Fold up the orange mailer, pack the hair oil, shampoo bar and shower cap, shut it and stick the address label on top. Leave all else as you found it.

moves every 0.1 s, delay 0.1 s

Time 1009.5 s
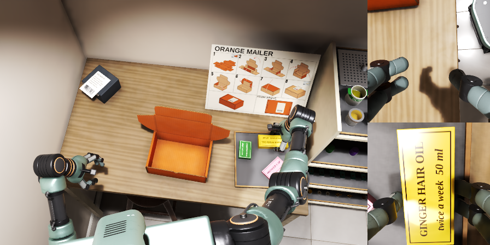C565 R596842385483598500502500600049t500466646i512533647m488532647e580760313 L425805340536591520479529406043t500531645i512471647m488470646e415787258

Rt500510497i500493498m500493498
Rt500517495i500488497m500489497
Rm500488497
Rt500516496i500487498m500487497
R500497499
R500492499
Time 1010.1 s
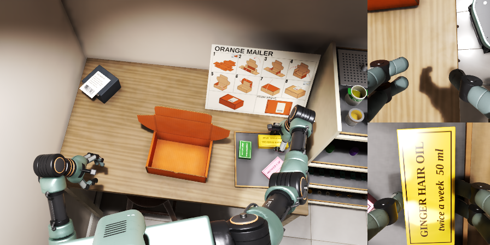C565 R596842385483598500502501600047t500468645i512532646m488532646e580760313 L425805340536591520479529406043t500531645i512471647m488470646e415787258

R499484499
R498471499
R496460499501501499500
R485464494503502498500
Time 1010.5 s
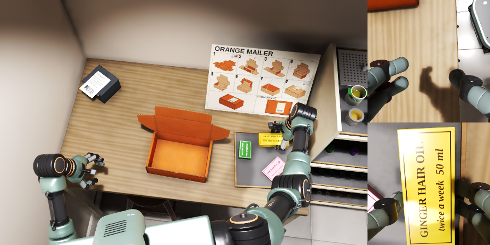C565 R596835385483598500502500600047t500468645i512532647m488532646e582760311 L425805340536591520479529406043t500531645i512471647m488470646e415787258

R472472488504503498500
R464478483503503498500
R456481476502503499500
R449485466501503500500
